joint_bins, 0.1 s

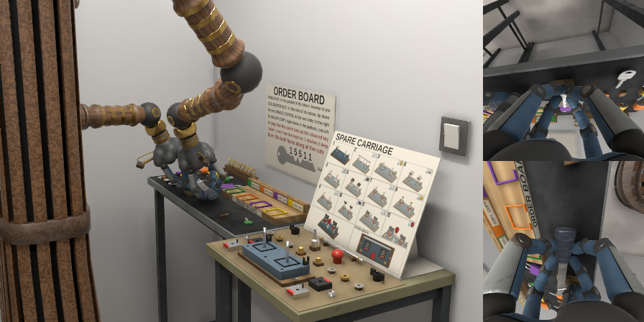R joints -7 44 -103 76 24 -73 -26, 468 227 43, 36 3 -93, -60 77 -21, 36, tips 0 -30 175, 26 8 175, 4 26 177, -25 -6 176. L joints 10 -23 13 108 21 -63 -82, 445 359 37, 44 -8 -90, -49 81 -32, 10, tips 0 9 178, 11 -3 179, -1 -20 180, -21 1 180. Torso joints 679. Base. Camera -354 -1538 598, 46 86 -23, 88 -47 0

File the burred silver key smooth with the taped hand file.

131 128 125 131 128 128 129 28 128 128 128 128 128 128 128 128 128 128 128 128 128 128 128 128 128 128 128 0 128 128 128 128 128 128 128 128 128 128 128 128 128 128 128 128
